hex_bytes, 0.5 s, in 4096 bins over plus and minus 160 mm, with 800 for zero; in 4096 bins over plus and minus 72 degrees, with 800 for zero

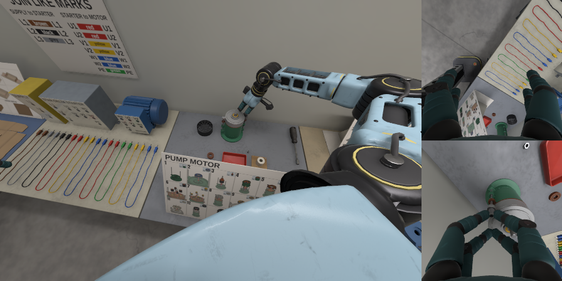R 165 519 505, -18 97 15, -64 0 -77, 4, tips 19 -10 130, 19 10 131, -19 6 130, -19 -4 130. L -495 330 75, 0 100 0, -44 0 90, 112, tips 19 66 131, 19 -66 131, -19 -66 131, -19 66 131. Base. Head -26 57. Camera 684, 0 84 54, 100 0 0

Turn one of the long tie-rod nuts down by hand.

85A75B7F296D7FFDA9FFF800800800800800800800800800800800800800800800800800800000800800800800800800800800800800800800800800800800800
